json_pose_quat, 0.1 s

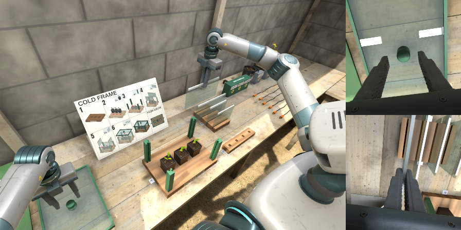R 699 -227 1092, 0 -1 -100, -99 -11 0, 6. L 477 543 928, 0 0 -100, 11 -99 0, 58. Base. Camera 74 390 1612, 62 -42 -67, -51 -86 7
{"right": {"position": [0.699, -0.227, 1.092], "rotation": [0.002, 0.745, -0.667, 0.003], "gripper": 0.006}, "left": {"position": [0.477, 0.543, 0.928], "rotation": [0.000, -0.998, -0.057, -0.001], "gripper": 0.058}, "base": [0.000, 0.000, 0.000]}

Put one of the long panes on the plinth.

{"right": {"position": [0.682, -0.164, 1.121], "rotation": [0.002, 0.746, -0.666, 0.002], "gripper": 0.000}}
